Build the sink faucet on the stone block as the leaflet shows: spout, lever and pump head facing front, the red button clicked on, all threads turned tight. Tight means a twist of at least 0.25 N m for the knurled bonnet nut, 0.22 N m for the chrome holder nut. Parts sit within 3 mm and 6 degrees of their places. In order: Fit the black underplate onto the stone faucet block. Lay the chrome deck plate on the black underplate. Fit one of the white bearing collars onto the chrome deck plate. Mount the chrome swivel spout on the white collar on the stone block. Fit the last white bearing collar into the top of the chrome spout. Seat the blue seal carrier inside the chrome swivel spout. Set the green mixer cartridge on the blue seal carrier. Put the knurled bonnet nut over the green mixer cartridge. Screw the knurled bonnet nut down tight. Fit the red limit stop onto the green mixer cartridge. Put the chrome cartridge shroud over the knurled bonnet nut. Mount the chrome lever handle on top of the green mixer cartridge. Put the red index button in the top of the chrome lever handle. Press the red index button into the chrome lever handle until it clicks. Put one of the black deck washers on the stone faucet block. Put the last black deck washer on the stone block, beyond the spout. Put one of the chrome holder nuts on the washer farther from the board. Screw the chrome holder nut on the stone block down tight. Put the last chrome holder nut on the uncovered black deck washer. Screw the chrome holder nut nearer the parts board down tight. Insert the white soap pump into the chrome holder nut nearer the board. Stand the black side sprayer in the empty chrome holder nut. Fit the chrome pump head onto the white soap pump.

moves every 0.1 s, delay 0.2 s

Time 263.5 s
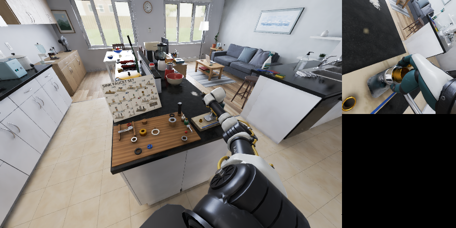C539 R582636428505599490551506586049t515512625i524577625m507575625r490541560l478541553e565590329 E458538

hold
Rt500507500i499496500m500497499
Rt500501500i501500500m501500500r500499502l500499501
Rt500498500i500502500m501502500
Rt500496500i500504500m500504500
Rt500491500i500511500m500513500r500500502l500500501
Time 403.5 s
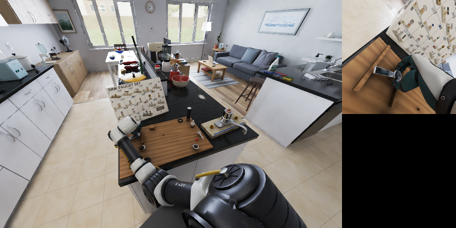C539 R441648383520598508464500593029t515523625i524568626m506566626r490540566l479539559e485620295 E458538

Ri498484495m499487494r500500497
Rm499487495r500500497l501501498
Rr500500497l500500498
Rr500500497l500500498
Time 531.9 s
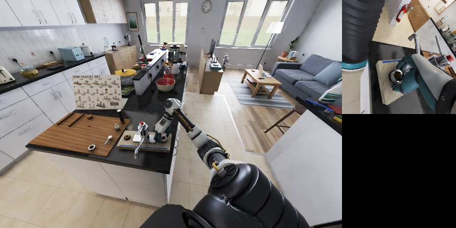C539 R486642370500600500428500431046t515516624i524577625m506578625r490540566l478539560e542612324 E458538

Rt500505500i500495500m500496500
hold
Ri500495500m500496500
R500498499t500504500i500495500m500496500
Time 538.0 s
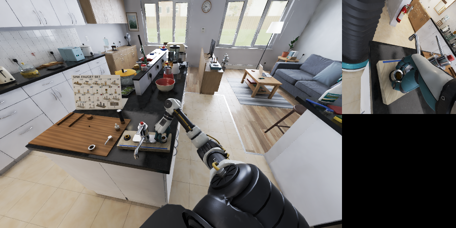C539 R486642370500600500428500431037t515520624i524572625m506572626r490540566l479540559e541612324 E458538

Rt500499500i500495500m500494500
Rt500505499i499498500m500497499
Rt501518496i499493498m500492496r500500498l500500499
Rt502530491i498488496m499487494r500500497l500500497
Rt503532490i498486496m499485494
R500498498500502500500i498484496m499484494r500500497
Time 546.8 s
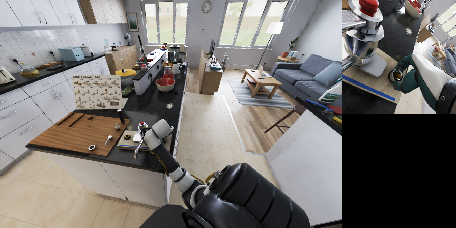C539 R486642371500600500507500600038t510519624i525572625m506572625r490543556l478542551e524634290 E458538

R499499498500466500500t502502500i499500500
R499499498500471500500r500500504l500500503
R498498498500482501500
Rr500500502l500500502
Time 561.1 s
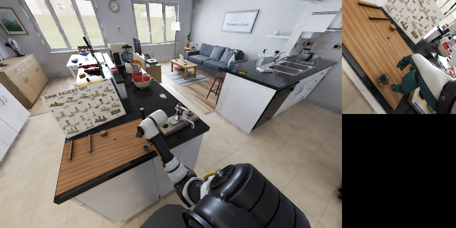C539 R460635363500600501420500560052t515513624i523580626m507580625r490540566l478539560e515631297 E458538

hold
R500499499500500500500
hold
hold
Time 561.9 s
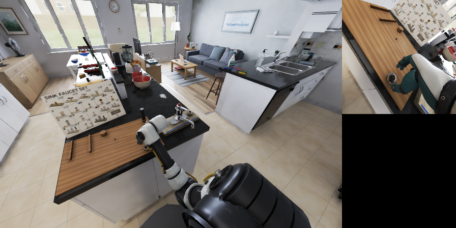C539 R459640359500600500417500555052t515513624i523580626m507580625r490540566l478539560e516633291 E458538

R500516499
R500511499
R499505499
hold
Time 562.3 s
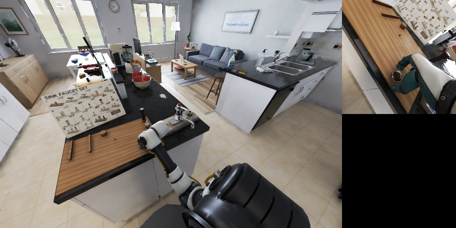C539 R460648358500600500416500554052t515513624i523580626m507580625r490540566l478539560e520635288 E458538

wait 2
Rt500505500i500495500m500495500
hold
Rt500505500i500495500m500495500
Rt500504500i500494500m500495500
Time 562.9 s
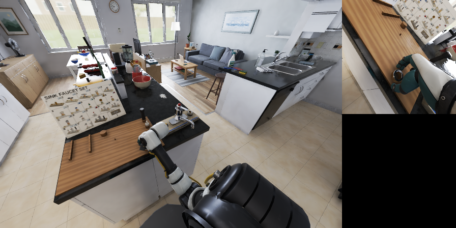C539 R460649359499600500416499555048t515515625i523578626m507578625r490540566l478539560e520635288 E458538

Rt500504500i500494500m500495500
Rt500504500i500494500m500495500
Rt500504500i500494500m500495500
Rt500505500i500494500m500495500
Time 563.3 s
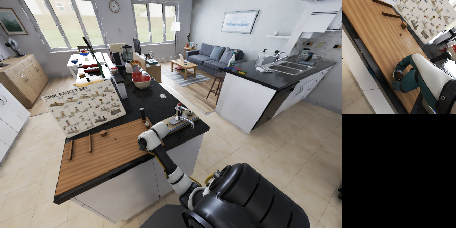C539 R460649359499600500416499555036t515520625i523571626m506572625r490540566l478539560e520635288 E458538

Rt500505499i500497499m500498499
Rt501516496i499493497m500494497r500500498l501500498
Rt503527492i498488496m499490496r500500497
Rt503529491i498486496m499487496l501500497
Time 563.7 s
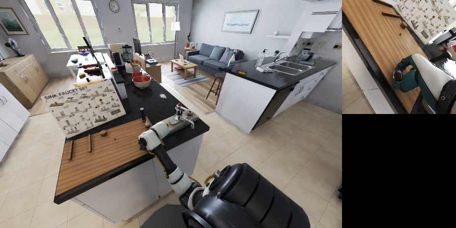C539 R460649359499600500416499555032t515521625i524568626m507569626r490540566l478539560e520635288 E458538

Ri498485496m499486495r500500497l501500497
Rr500500497
Rl501500498
Rt503528491r500500497l500500498
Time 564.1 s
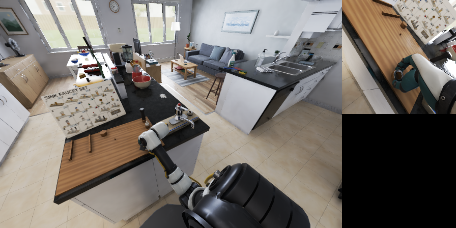C539 R460649359499600500416499555029t515524624i523567625m506569625r490540562l479539556e520635288 E458538

hold
R500497499r500501497l500500498
R502486502500499500500
R505475508500496500500
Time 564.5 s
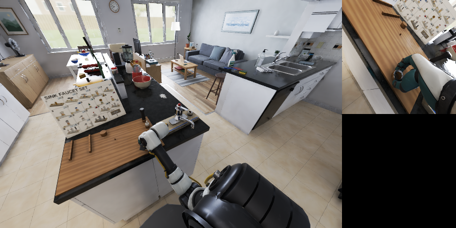C539 R460649359499600500416499555029t515524624i523567625m506569625r490540559l479539554e520635288 E458538

R512469522500489500500r499501498l500501499
R520471534500482499500
R527478544500478499500
R529486547500476500500t502528491r500502499l500501499
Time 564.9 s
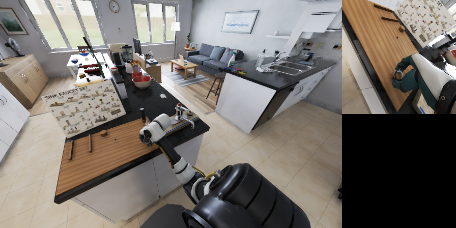C538 R465638367500600500409500542029t515524624i523567625m506569625r490541557l479540552e530629304 E458538

R530493549500475501500
R529495548500475501500
R528497547500477501500
R525497543500479500500
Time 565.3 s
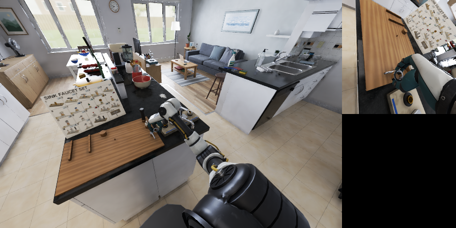C539 R476635386500600500400500509029t515524624i523567625m506569625r490543556l478541551e540613323 E458538

R522498535500482500500
R516498526501485500500
R510498515501491500500
R504497505
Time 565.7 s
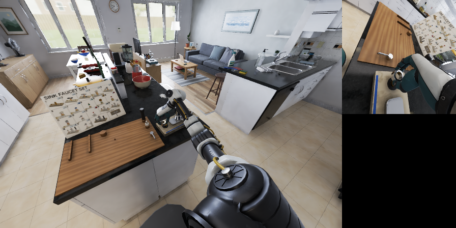C539 R485635400500600499401500485029t515524624i523567625m506569625r490543556l478541551e534603332 E458538

hold
hold
hold
R501504497
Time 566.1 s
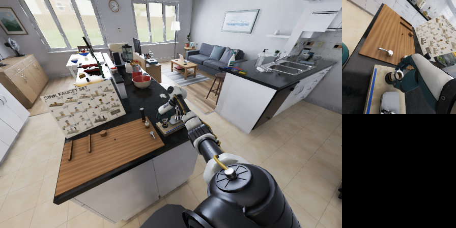C539 R486635403500600500402500480029t515524624i523567625m506569625r490543556l478541551e530599336 E458538

R501509496
R501510497
R501507498
R500506498
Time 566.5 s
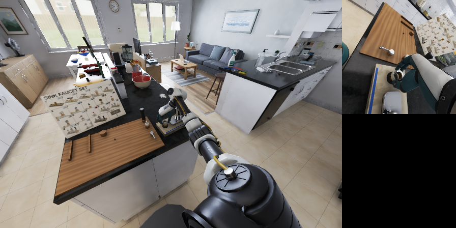C539 R487638403500600500402500480029t515524624i523567625m506569625r490543556l478541551e531600335 E458538

R500505498
hold
hold
R499500500500514499500t503529490i498485495l500501500
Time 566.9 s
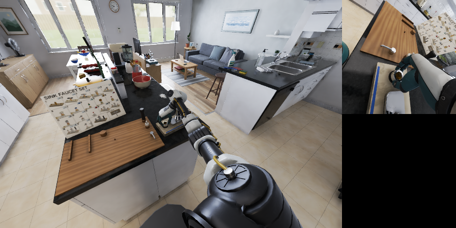C539 R487641403500600500402500480029t515523624i523567625m506569625r490543556l478541551e530601335 E458538

R498500501500529500500t503531490m500486495
R499499501501541500500
R500499501501548500500
R500500501500551500500
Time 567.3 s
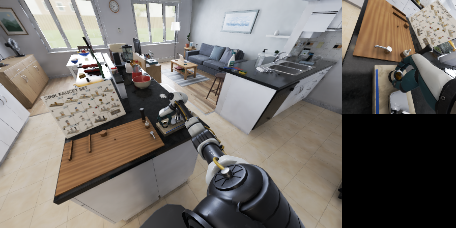C539 R487641403500600500400500505029t515523624i523567625m506568625r490543556l478542551e535604332 E458538

R499500501500551500500
R500500500501552500500
R500499500501553500500
R500499500501554500500
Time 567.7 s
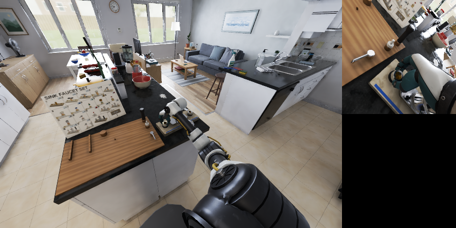C539 R487641404500600499433501574029t515523624i523567625m506568625r490543556l478542551e541616321 E458538

R501499501500553499500
R501499500500554499500
R501499500501553499500
R501499499501553499500
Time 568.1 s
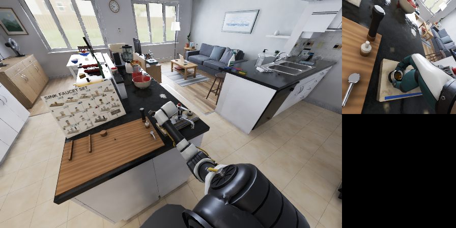C539 R487641404499600499501501600029t515523624i523567625m506568625r490543556l478542551e524622315 E458538

R502499499500554499500
R502499499500554499500
R501499498500554499500
R501499498500552499500
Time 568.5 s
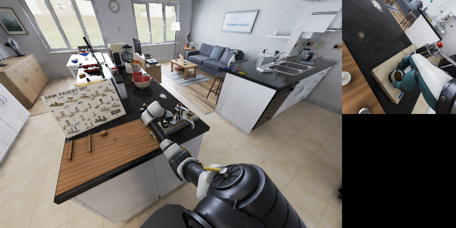C539 R487641404499600500561501579029t515523624i523567625m506568625r490543556l478542551e510619316 E458538

R501499497500549499500
R501498497500544499500
R500499497500537500500
R500499497500529500500
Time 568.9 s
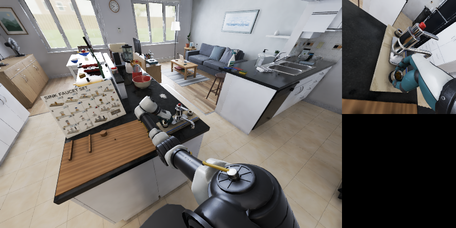C539 R488641404500600500598500520029t514523624i523567625m506568625r490543556l478542551e496605324 E458538

R500498497500517500500
hold
Rt504531489
hold
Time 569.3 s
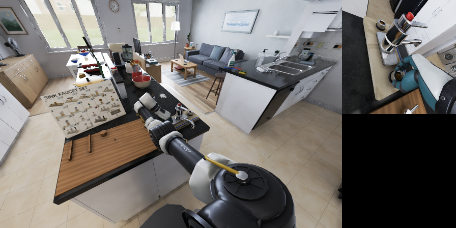C539 R488641403500600500599500485029t514523624i523567625m506568625r490543556l478542551e489589331 E458538

Rt503528491i498486496m499487495
R500499497500499500500t501513497i499494499m500494498
Rt499499500i500501500m500501500
R500499497500498500500t499497500i500502500m500502500
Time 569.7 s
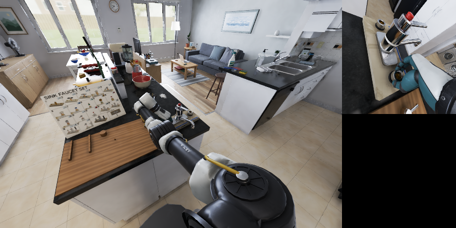C539 R488641403500600500599500485029t515523624i523567625m506568625r490543556l478542551e489589331 E458538

Rt499496500i500504500m500504500
R500498498500489500500t500493500i500509500m500509500r500499502l500499501
R500498499500478500500i500509500m500507500r500498506l501498505
R500499499500468500500t501497500i500505500m500504500r500499504l500499503
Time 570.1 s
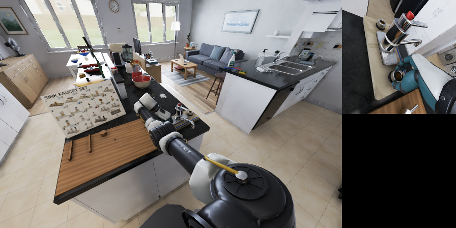C539 R488641403500600500599500488037t514519624i524571625m506572625r490543556l478542551e490590331 E458538

R500498499500459500500r500497504l501499505
R501498499500453500500t500501500r500498504l501499504
R501498499501449500500t500501500
R500498499501447500500l500499502
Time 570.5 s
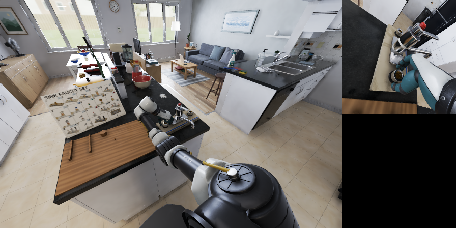C539 R488641403500600499593500536047t515515624i524578625m506578625r490540561l478540556e496605323 E458538

R499498499500446500500r500500502l500500501
R499498499500445500500l500500501
R499498499500445501500r500501501
R499498499500446501500r500501501
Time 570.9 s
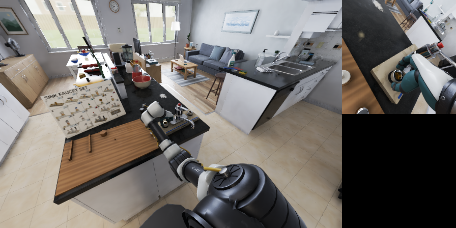C539 R487641404500600500544500590046t515516624i524577625m506578625r490539565l478539559e510619315 E458538

R499498499500446501500
R499498498500445501500
R499498498500445501500
R500498498499446501500
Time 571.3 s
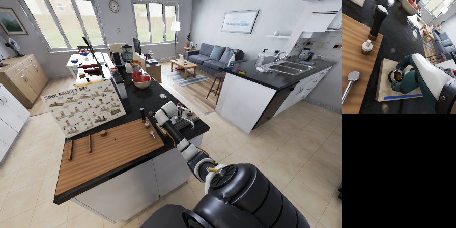C539 R487641404501600500469500595046t515516624i524577625m506578625r490540566l478539560e530621315 E458538

R500497499499448501500
R499497500499450501500
R499497499499454501500
R499497499499460501500
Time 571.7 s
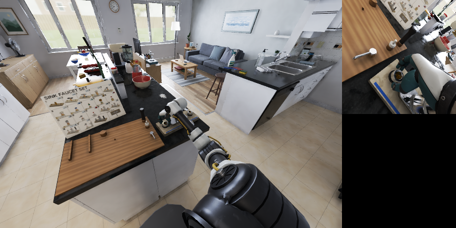C539 R486641403501600500412501548046t515516624i524577625m506578625r490540566l478539560e543613323 E458538

R500497499500474501500
hold
hold
hold
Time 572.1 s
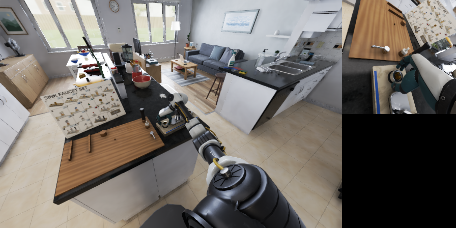C539 R486641403500600500400500503046t515516624i524577625m506578625r490540566l478539560e536605331 E458538

hold
hold
Rt500505500i500495500m500496500
Rm500495500
R500498498t500505500i500495500m500495500
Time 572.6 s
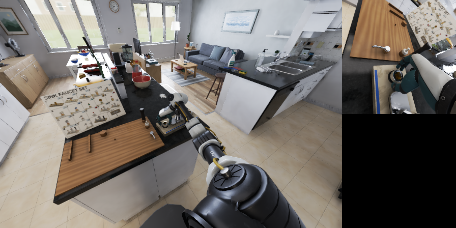C539 R486641403500600500400500503046t515516624i524577625m506578625r490540566l478539560e536605331 E458538

Rt500499500i500495500m500495500
Rt500499500i500495500m500495500
Ri500495500m500495500
Ri500495500m500495500
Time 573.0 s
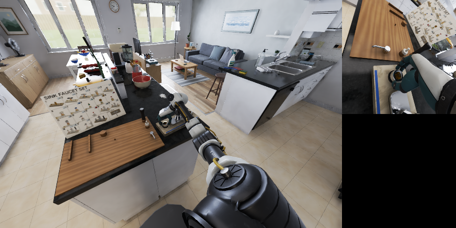C539 R486641403500600500400500503037t515519625i524571625m506572625r490540566l478539560e536605331 E458538

Ri500499500m500495500
Rt500505499i500498499m500499499
Rt501518497i499492498m500494498r500500498l500500498
Rt502528493i498487496m499489495r500500497l501500497
Rt503527493i498486496m499488495
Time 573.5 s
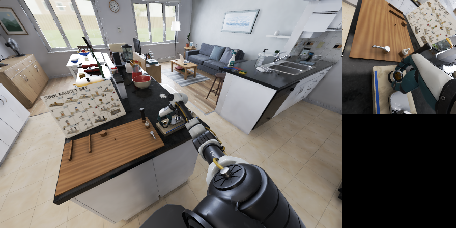C539 R486641403500600500400500503033t515519624i524567625m506567625r490540566l478539560e536605331 E458538

R500498498500501500500t503524493m499487495r500500497l501501497
R500498498500513500500t503522494m500489496r500500497
R500498499500528500500l500500498
R500498499500541500500t503524494m500489496r500500497l500500498
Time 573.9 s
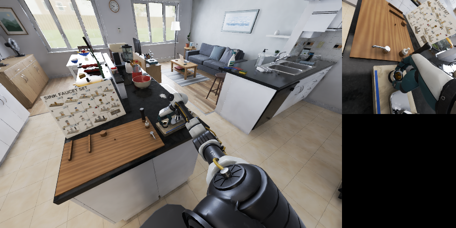C539 R486641403500600500400500505030t514521624i524567625m506566625r490540562l479540556e536605331 E458538

R501498499501547500500t503528492i498485495m500487495l500500498
R500498498501551500500t504531490i498483495m499485494r500501497l500501498
R500498499500554500500l500501498
R500498499500555500500r500501498
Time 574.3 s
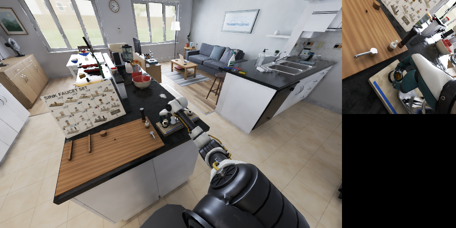C539 R487641404500600500419500559029t514522624i524566625m507566625r490540559l479540553e543612324 E458538

R500498499500555499500l500501499
R500498498500556499500
R500498498500556499500r499501499l500501499
R500498498500556499500
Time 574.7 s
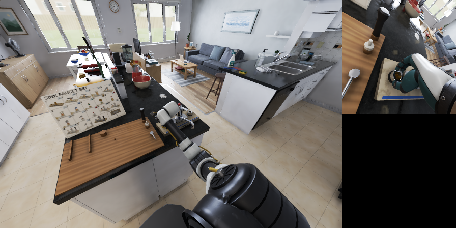C539 R487641404499600500482500598029t514522624i524566626m506566625r490541557l478541552e532621316 E458538

R500498498500555498500
R499498498499555498500i497483494r500502499
R499498498499555499500
R499498498500554499500
